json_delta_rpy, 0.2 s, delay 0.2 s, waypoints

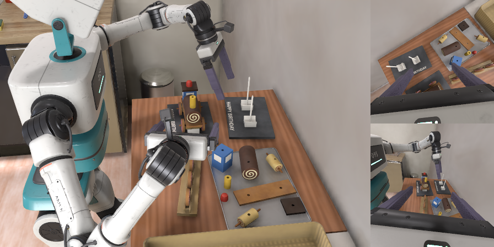R 400 -223 319, 21 91 -34, 98 -21 4, 128. L 538 105 235, 35 -13 -93, -35 -94 0, 128. Base. Camera 367 -1015 929, 2 80 -60, 100 -4 -2

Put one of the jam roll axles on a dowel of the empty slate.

{"right": {"position": {"x": -0.2, "y": 0.1, "z": 0.0}, "rotation": {"roll": -0.1, "pitch": 0.0, "yaw": 0.1}}, "left": {"position": {"x": -0.2, "y": -0.1, "z": 0.2}, "rotation": {"roll": -0.3, "pitch": 0.0, "yaw": -0.1}}, "base": {"forward": 0.0, "left": 0.0, "turn_left": -7.1}}
